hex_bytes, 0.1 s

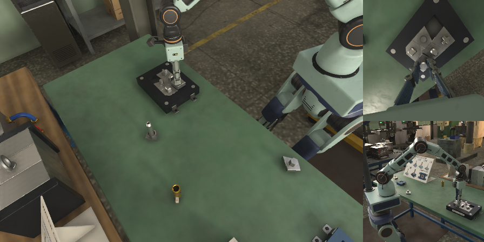R -57 648 672, 0 100 -1, -14 1 99, 24. Base. Camera 736, -5 82 57, 100 6 0

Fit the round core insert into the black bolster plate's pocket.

7FB7F9834800800800E40800800800
